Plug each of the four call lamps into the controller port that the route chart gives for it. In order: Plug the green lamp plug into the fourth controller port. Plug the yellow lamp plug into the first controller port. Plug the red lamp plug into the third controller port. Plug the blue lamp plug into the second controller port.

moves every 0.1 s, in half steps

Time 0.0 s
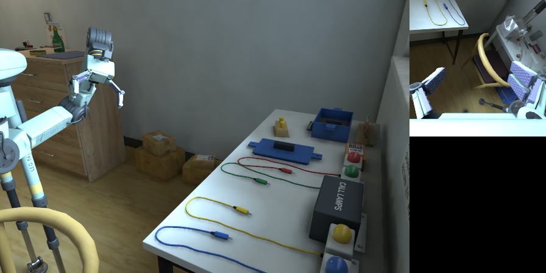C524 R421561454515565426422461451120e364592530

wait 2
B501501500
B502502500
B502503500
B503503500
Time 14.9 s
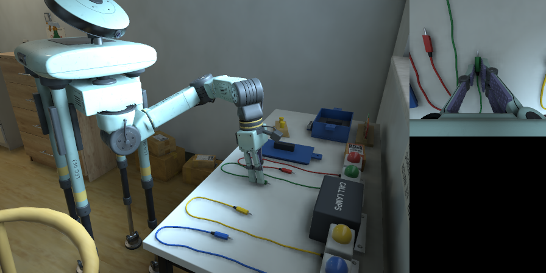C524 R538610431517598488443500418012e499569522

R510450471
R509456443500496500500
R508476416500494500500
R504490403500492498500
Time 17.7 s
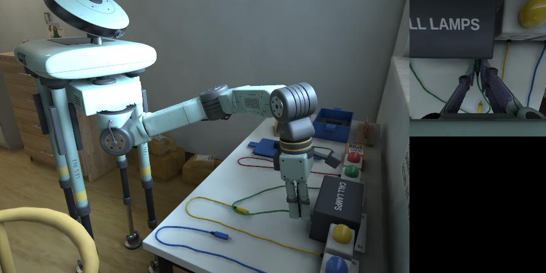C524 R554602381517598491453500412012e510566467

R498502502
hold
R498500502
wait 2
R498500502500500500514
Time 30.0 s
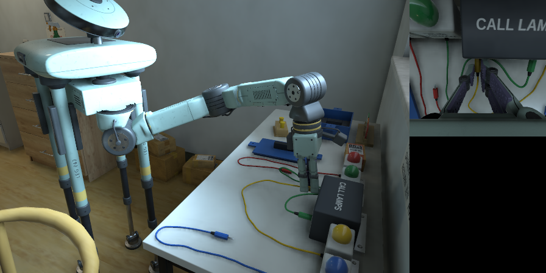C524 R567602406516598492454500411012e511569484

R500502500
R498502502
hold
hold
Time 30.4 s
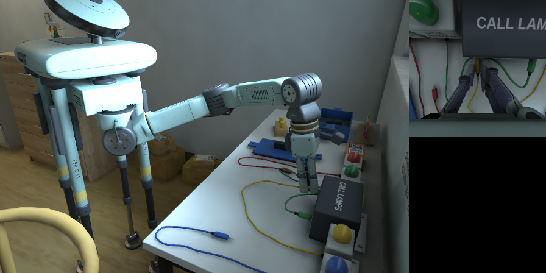C524 R567602407518598490454500411012e511570487

R491500504
R480500510
R468494516
R466488520
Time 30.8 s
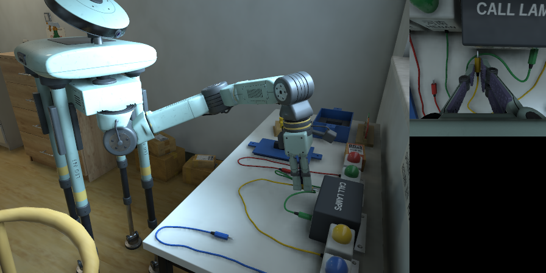C524 R562601409519598490454500411012e511569491

R461476521
R461468521
R469464514e491488515
R482468509
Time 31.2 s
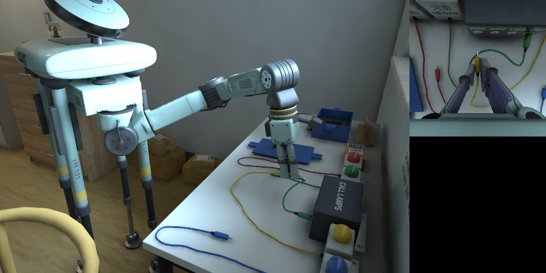C524 R555595413519598490454500411012e508566496

R491480504
R495490503
hold
hold
hold
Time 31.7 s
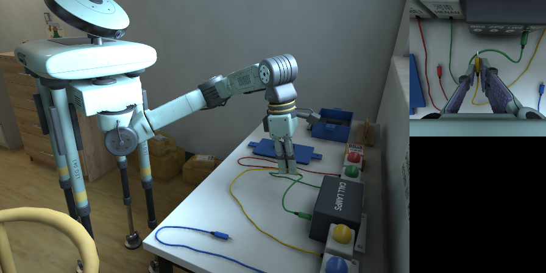C524 R554593413518598490454500411012e508565496

R475494514
R450488527
R436482535
R434484536
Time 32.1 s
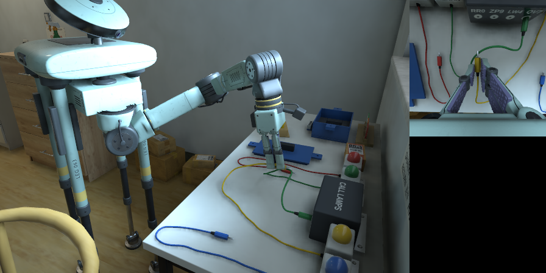C524 R545590418519598490454500411012e505564504

R445488530
R459490523
R475494512
R489498506
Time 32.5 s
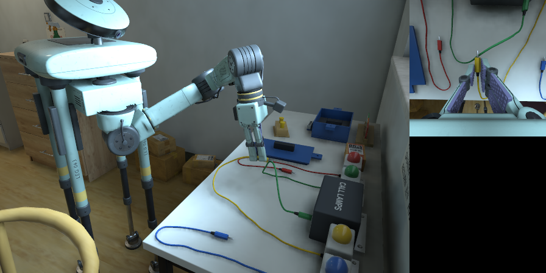C524 R536588423519598490454500411012e502562510

R496500501
hold
hold
R480494510
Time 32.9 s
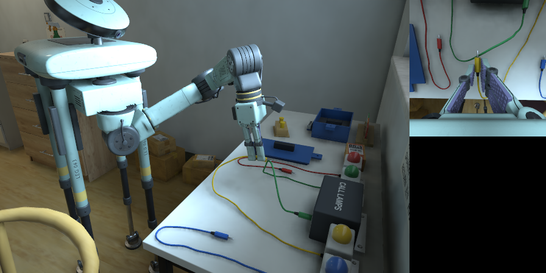C524 R535588424518598490454500411012e502562510

R459490523
R454488526
R461492521
R475494514
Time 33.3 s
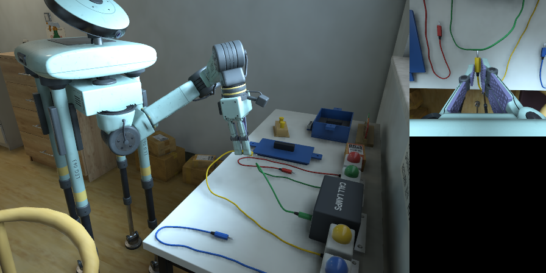C524 R526586428519598490454500411012e499561516

R486496508
hold
hold
hold
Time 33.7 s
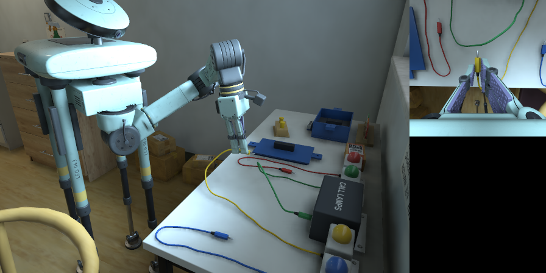C524 R525586429518598490454500411012e498561517

R513470505
R529446506
R554458484
R577488460
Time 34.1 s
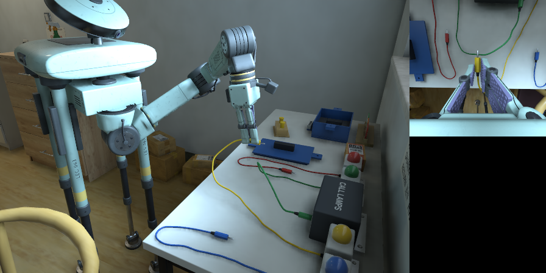C524 R533578427518598490454499411012e499558513

R579522450
R568546454
R543570468e526538481
R522582480
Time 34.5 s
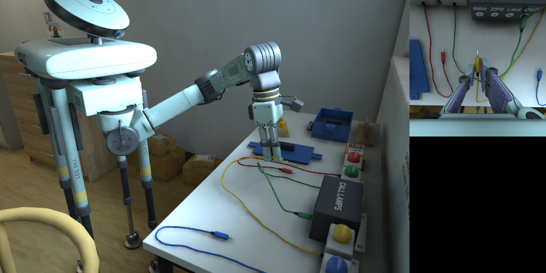C524 R545589419518598491454500411012e505562503

R524580482
R535568476
R546542470
R555522470
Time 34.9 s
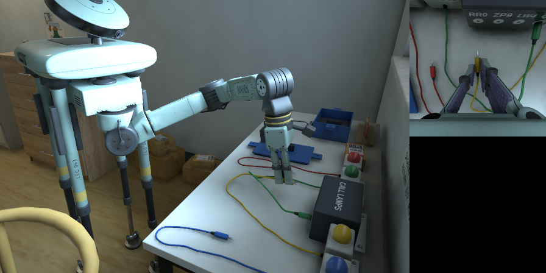C524 R554601413518598491454500411012e508569499

R548510475
R539506479
R525502486
R511498494
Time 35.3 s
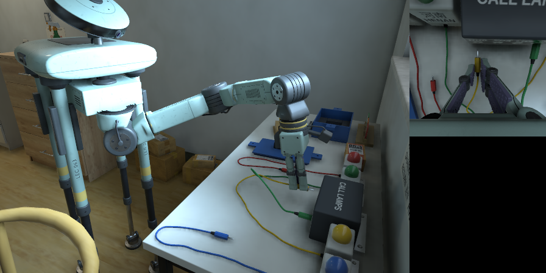C524 R561602410518598490454500411012e510570492

hold
hold
R500500500
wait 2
R509500496
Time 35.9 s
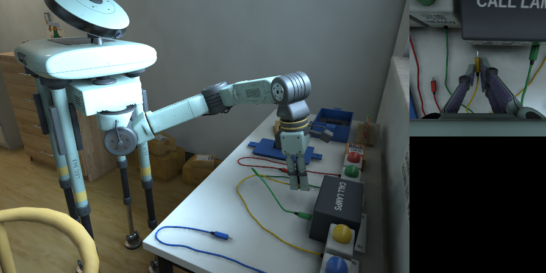C524 R561602409518598490454500411012e510570492

R516500491500502500500
R516502491
R514500492
R516498493
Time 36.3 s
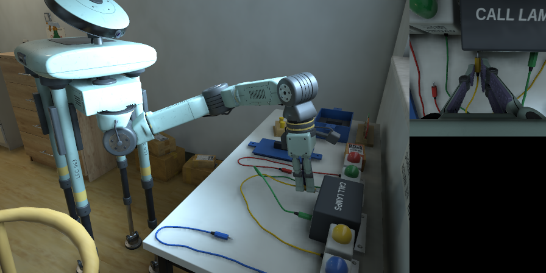C524 R565602408518598490453500412012e511570489

R516500491
R518500489
R518500489
hold
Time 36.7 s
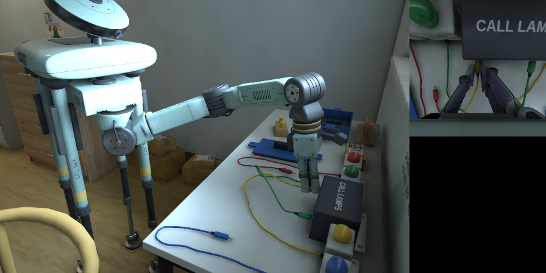C524 R567602406517598491453500412012e511570485

hold
R502500498
R498500502
R498500502
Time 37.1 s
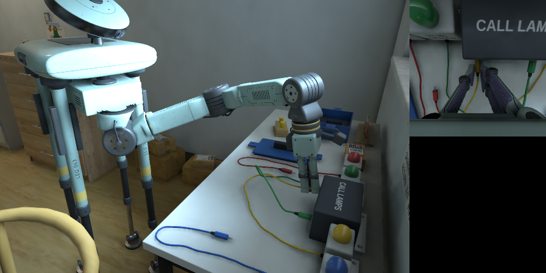C524 R567602406518598490453500412012e511570486

R498500502
hold
hold
R498500502500500500514
hold
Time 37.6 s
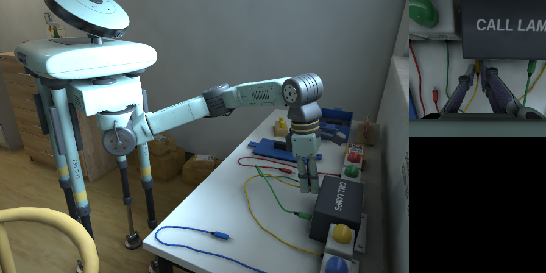C524 R567602407519598490453500412015e511570486

hold
hold
hold
hold
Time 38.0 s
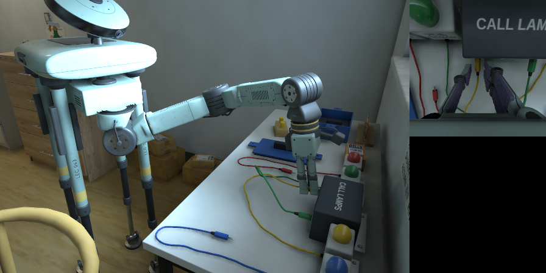C524 R567602407518598490453500412026e511570487

R493486505
R481464513
R475456534495502493500
R476470561491502482500
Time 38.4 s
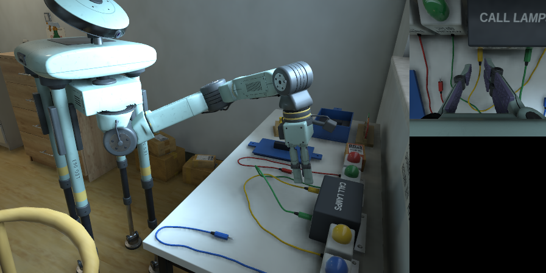C524 R563596412523597488452500412026e510567492

R481488580486502477500
R484500584485504475500e465530630
R487508587485504473500
R490512586483504472500
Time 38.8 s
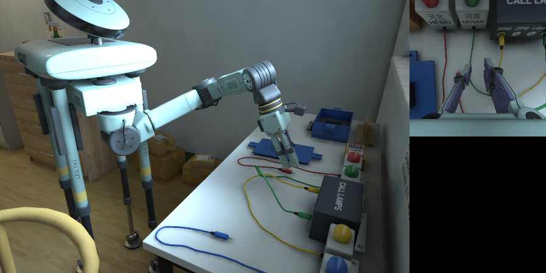C524 R560596430542588476450500413026e502572519

R488510581485504475500
R488508571488504479500
R491508557489502484500
R494504540492502488500
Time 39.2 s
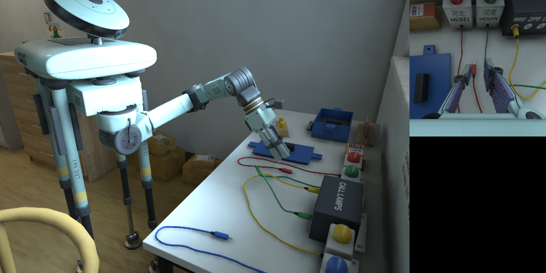C524 R557597445554578467448500414026e490583540

R497504524495502493500
R500502512
R501502504500500498500
R500500502
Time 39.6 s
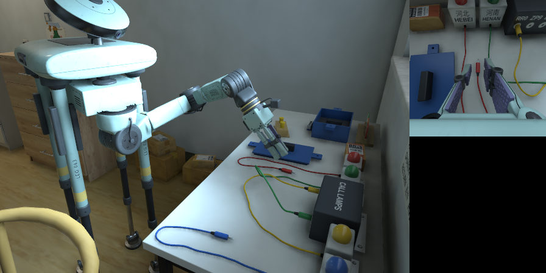C524 R557598447556575466448500415026e487586543

hold
hold
hold
R502506498504500509500
R505510497509500516500
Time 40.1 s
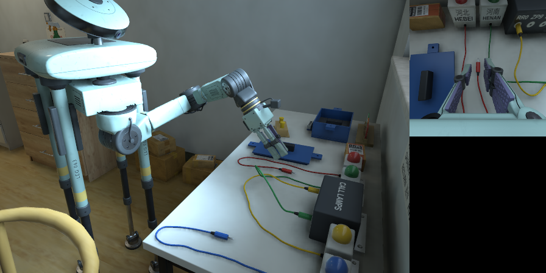C524 R557598447554577467448500415026e487585543

R507514495514500521500
R507518495515500525500
R507518495517500528500
R507518495517500528500
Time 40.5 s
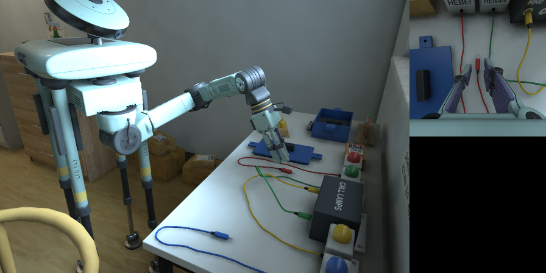C524 R559602446539589476448500415026e493579535

R507516495517500526500
R505516497515500525500
R505520497512500521500
R505526497509500516500
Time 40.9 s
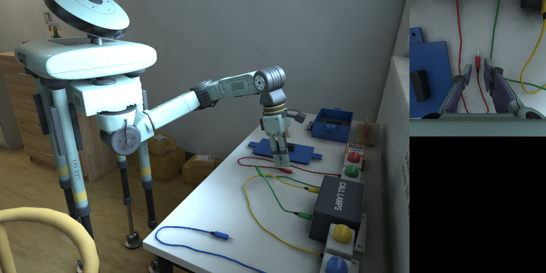C524 R560606445521597486447500415026e499575525

R502526498507500507500
R500524500
R500516500500500500500
R500506500
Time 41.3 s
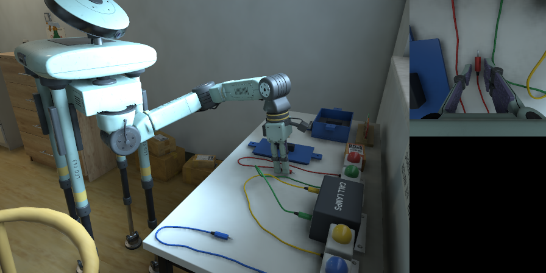C524 R560610445518598489447500415026e501577523

hold
hold
R500500500500500500474
hold
hold
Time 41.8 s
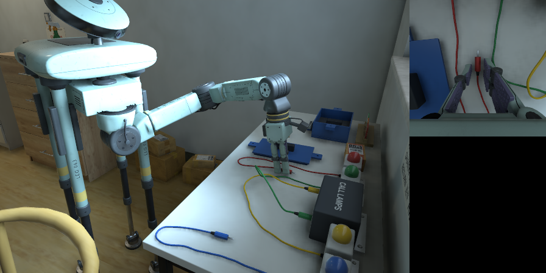C524 R560610445517598489447500415022e501577523

hold
hold
hold
hold
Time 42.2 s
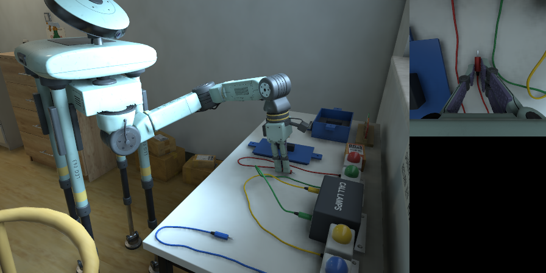C524 R560610445518598489447500415012e501577523

hold
R500486498
R503458493
R503438474
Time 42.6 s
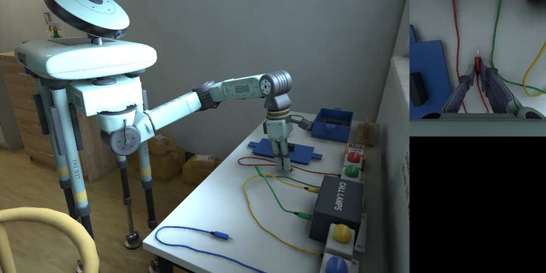C524 R561606444518598489447500415012e501575522

R500438445500498500500
R499450420500494498500
R496472405500494498500
R491488400500494500500
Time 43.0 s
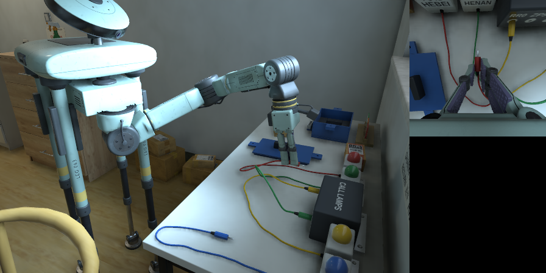C524 R560596429518598490450500413012e505567508

R487494398500494500500
R480498401
R473506405
R470516415
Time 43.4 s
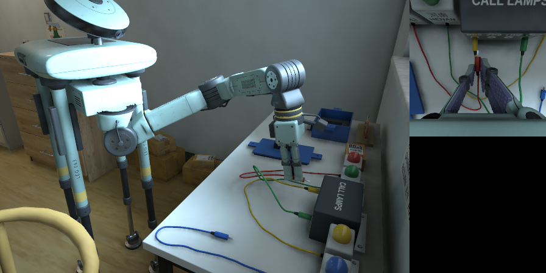C524 R556596408518598491452500412012e509564491

R471528427
R482530446
R490524459
R497514475
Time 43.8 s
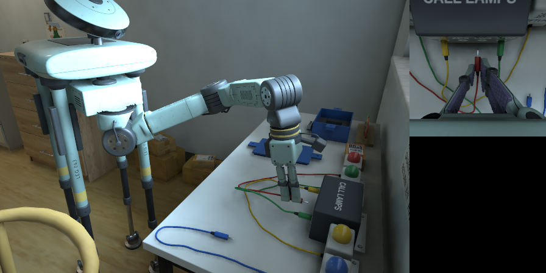C524 R552601395518598491452500412012e510566482

R502506488
R505502497
hold
hold
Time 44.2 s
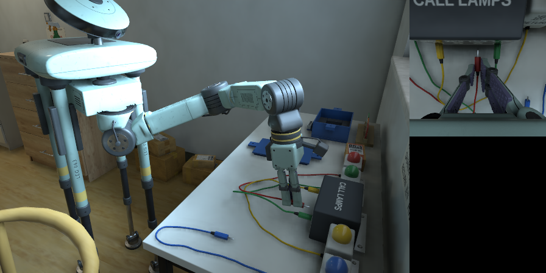C524 R552602393518598490452500412012e510567481

hold
R509498496500498500500
R516498491
R516500491
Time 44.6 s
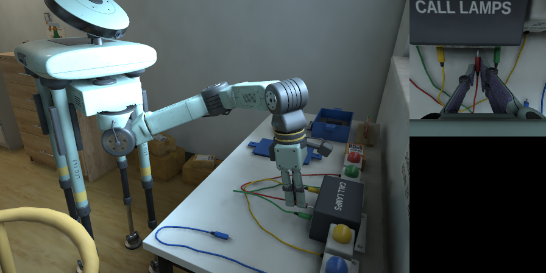C524 R555602392518598490453500412012e510567479

R514502492
R514500492
R516500491
R518500489
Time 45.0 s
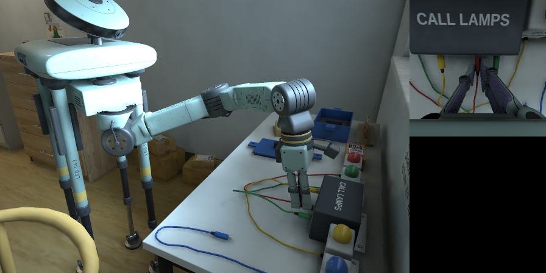C524 R557602390517598491453500412012e511567475

R518500491
R516500493
hold
hold
R502500498
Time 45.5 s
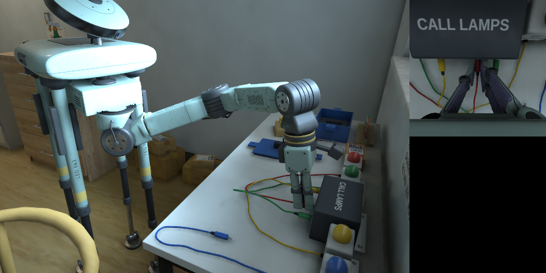C524 R558602390517598491453500412012e510567473

R498502502
R496502501
hold
R498500502
hold
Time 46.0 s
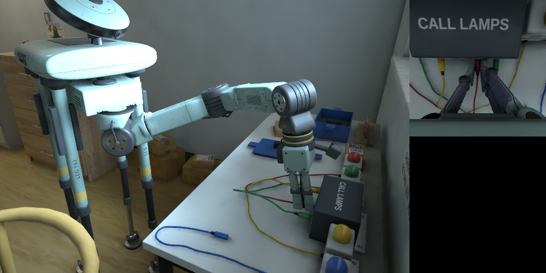C524 R558602390519598490453500412012e511567475

R498500502500500500514
hold
hold
hold
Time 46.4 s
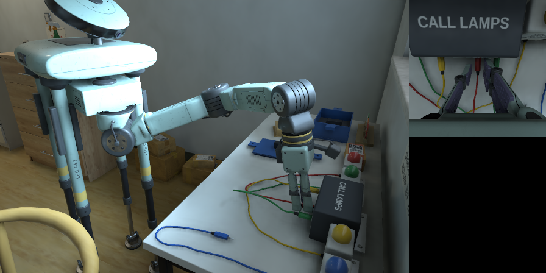C524 R558602390519598490453500412026e511567476

hold
hold
R498496500
R487476506
R470458508498498498500
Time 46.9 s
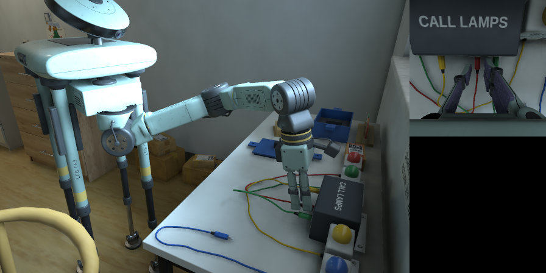C524 R556600390519598490453500412026e510566476

R443460501496498491500e492480529
R421476489493496484500
R410492479492496480500
R407504474490496480500e503506517
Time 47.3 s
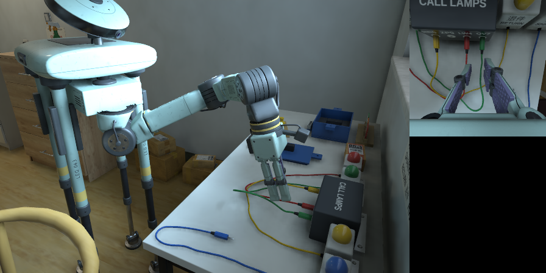C524 R541594389530594486455501411026e508561483

R406510470488496477500e507516503
R410510470490494478500e501500494
R408508472490494478500e503504476
R410506472490496480500e502504468
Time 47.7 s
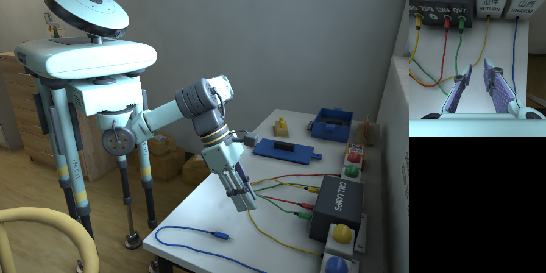C524 R521596383547586480459501409026e509563481

R417508474489496482500e497492465
R433506479491496484500
R448504486494498489500
R465504489497498493500
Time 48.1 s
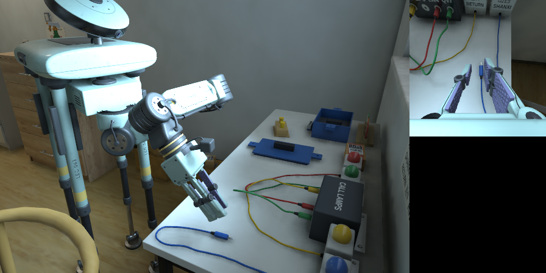C524 R505597378558578476461500408026e507560474

R483502495499498496500
R491500496
R496500499
hold
